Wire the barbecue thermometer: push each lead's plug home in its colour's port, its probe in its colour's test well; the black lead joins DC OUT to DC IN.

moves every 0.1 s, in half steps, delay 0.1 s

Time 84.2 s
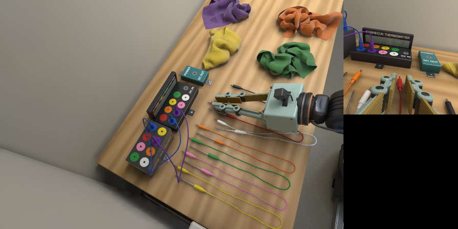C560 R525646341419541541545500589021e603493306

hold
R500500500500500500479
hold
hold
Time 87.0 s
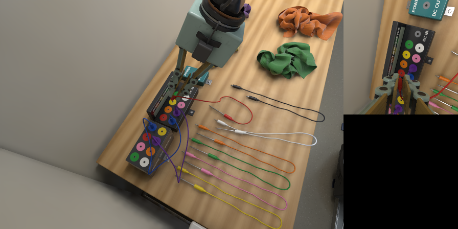C560 R487613333456589491585538462010e620465323

R443508493453532477500
R457518497456532474500
R471528501463528474500
R484562503476518482500
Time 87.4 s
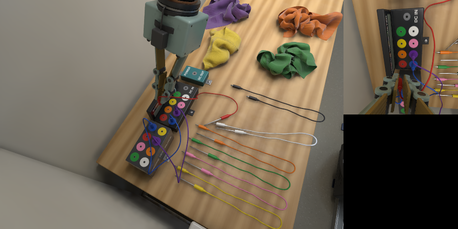C560 R477614333472592473576504436010e609488331

R494592500488508495500
R497582499494502502500
R500548500
R501520502
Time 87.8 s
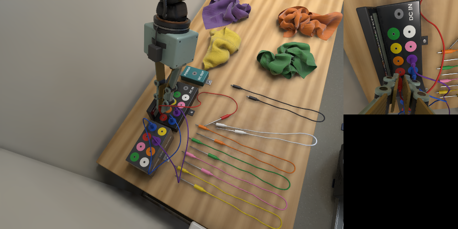C560 R476628333476591466573494432010e603506336

R500510500
hold
hold
hold
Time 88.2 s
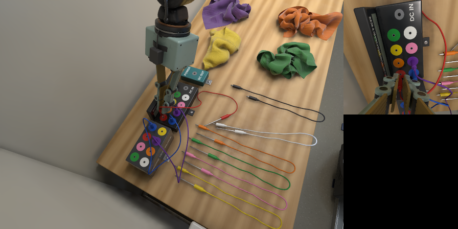C560 R476630333475591466573494432010e602507336

hold
R502504499
R501510497501500502500
R501516497
R500518500
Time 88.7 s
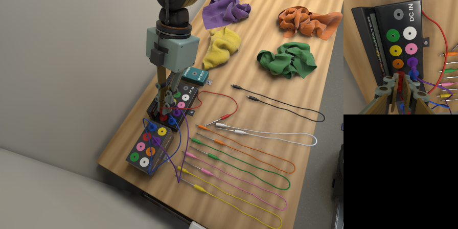C560 R476632332475591466573495432010e602507336

R500514500
R500510500
R500510500
hold
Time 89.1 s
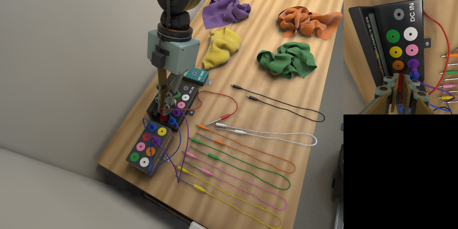C560 R476633332474590466573495432010e602508336

hold
hold
R500510500
R500518500
R500524500
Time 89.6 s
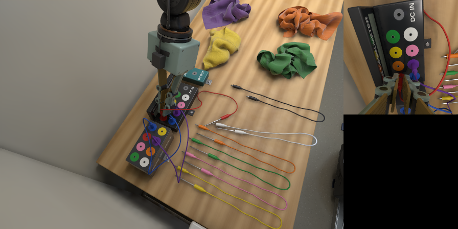C560 R476634332474591466573495432010e602508336

R502530499
R502532499
R502532499
hold
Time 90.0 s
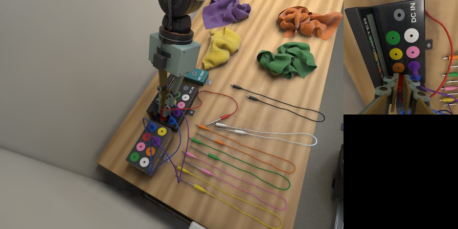C560 R476636333473590466573496432011e602509337

R501524497
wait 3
R500512500
R500502500501502496510
R500500500501502497506
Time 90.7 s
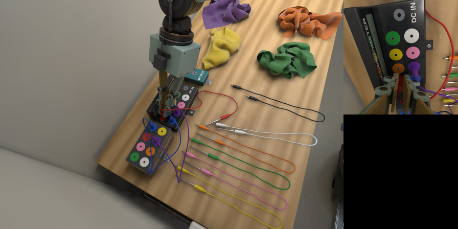C560 R476636333473590466573496432010e602510337

R500500500501500497500
hold
hold
hold
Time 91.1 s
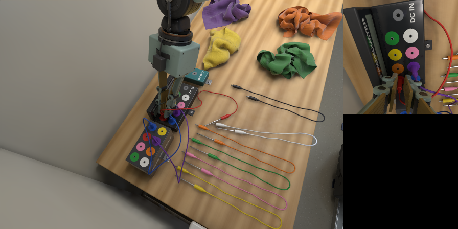C560 R476636333475591466573495432016e602510336

R499490504
R502474506
R506436513
R512404517
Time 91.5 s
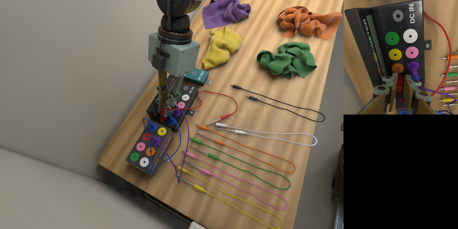C560 R476634333475591466573495432017e602508337

R516388518
R521390514
R544412495
R566438475
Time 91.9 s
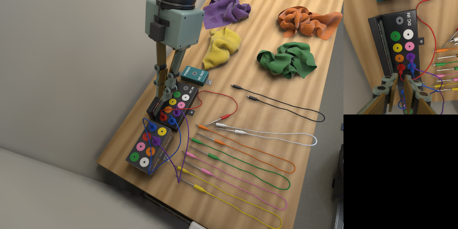C560 R479613337474590466572495431017e608493338

R558470471
R534492481
R514502491
hold
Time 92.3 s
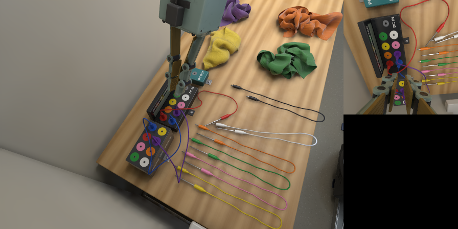C560 R490605332473590467572496431017e616476335

hold
hold
hold
R500500500
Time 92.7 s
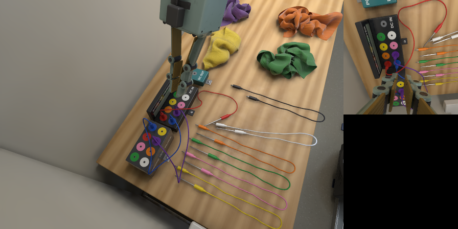C560 R491605332475591466573495432017e615477335

B500501500
R501500502
R501500504 B500503500
R502500508 B500504500
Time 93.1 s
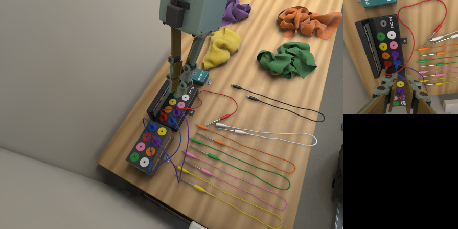C560 R491605332475591466573495432017e615477335

R505500509 B500505500
R505500511 B500506500
R507500515 B500507500
R507500515 B499509500
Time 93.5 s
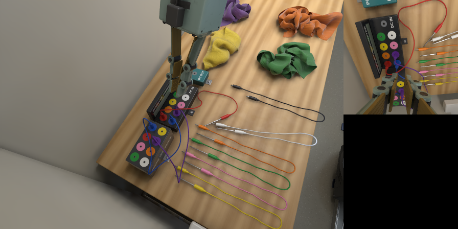C560 R490605332475591466573495432017e615476334

R510500518 B499510500
R512498517 B500511500
R511502522 B501511500
R513502523 B500512500
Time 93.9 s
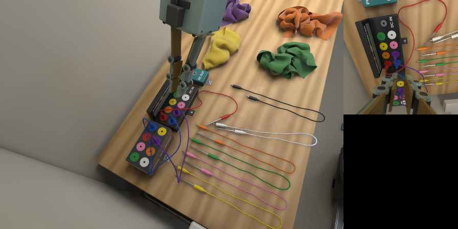C560 R491605332474591466573495432017e614475332

R512502524 B499513500
R513500523 B500514500
R512500526 B500515500
R515500529 B500516500
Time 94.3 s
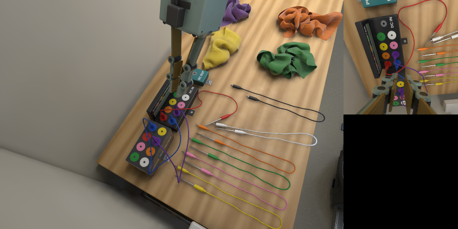C560 R490605332474591466573495432017e613474331

R515498529 B500517500
R513502529 B500517500
R517500526 B500517500
R516498531 B500517500
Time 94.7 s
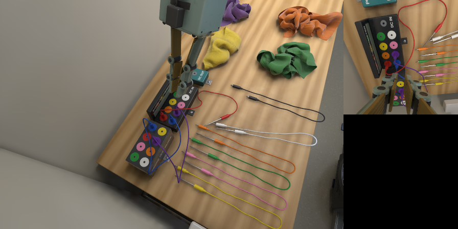C560 R490605332474591466573495432016e611473328

R516500533 B500517500
R516500533 B500517500
R516500531 B499517500
R515500529 B499518500
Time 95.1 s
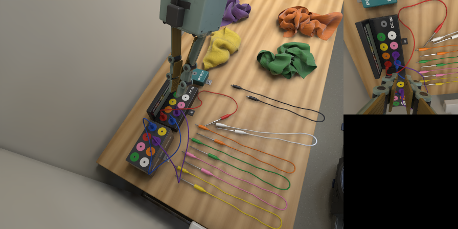C560 R491605332474590466573495432017e610472325

R518500530 B500518500
R515502529 B501517500
R515500529 B500516500
R515500527 B499515500
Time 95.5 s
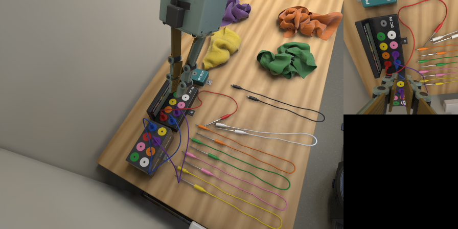C560 R490605332474590466573495431016e608471322

R515500527 B500515500
R513500527 B500515500
R512500526 B500514500
R513498521 B500513500
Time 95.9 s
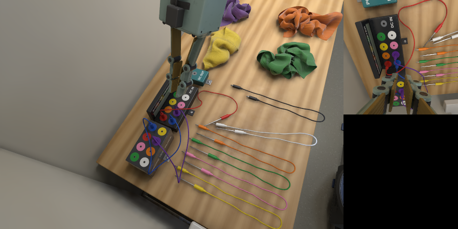C560 R491605332475591466573495432017e607471320

R511502522 B500512500
R512500519 B500512500
R510500518 B500511500
R509500516 B500509500
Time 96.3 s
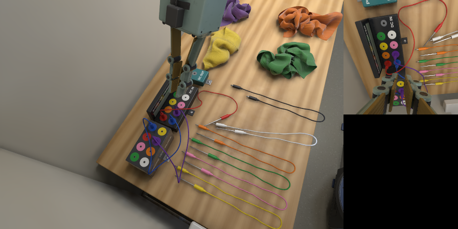C560 R490605332475591466573495432017e606470318

R507500515 B500508500
R506500513 B500507500
R505500509 B500506500
R504500507 B500505500
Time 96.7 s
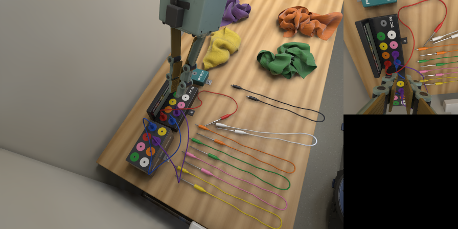C560 R490605331475591466573495432017e605470317

R504500505
R501500504 B500502500
hold
hold
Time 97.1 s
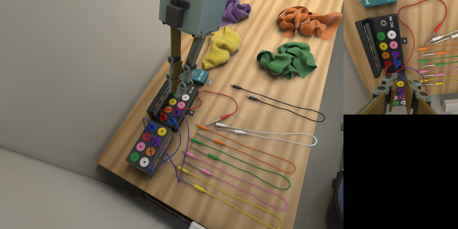C560 R490605332475591466573495432017e605470316

hold
hold
R500500500503496501508
R502500499506492506500
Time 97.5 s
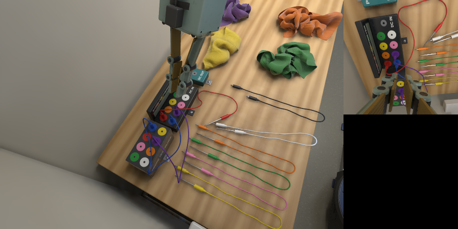C560 R490605332475591466573495432017e605470316

R504500501516478516500
R509498501527464525500
R513496502532458530500
R520496502532460530500
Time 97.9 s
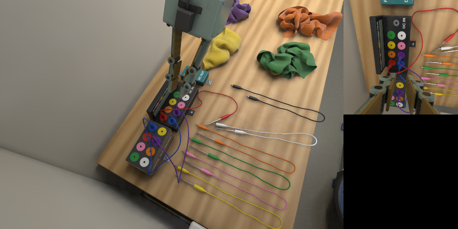C560 R491605332468591473584514448025e607465314

R522496504529464526500
R524496503528466523500
R524498503525468519500
R522498504522470518500
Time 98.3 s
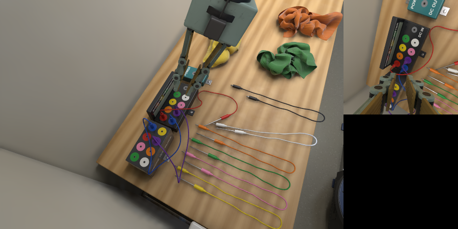C560 R496604332456588482589539477024e614454310

R521500502518474517500
R521498500517476516500
R519498500517478514500
R519500500515478514500
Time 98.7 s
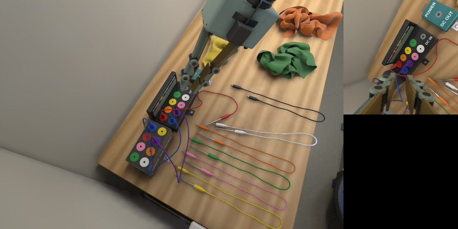C560 R500604333448584485585553500024e619449310

R520500502515478514500
R518498503515478514500
R517498501514480512500
R517500501514480512500
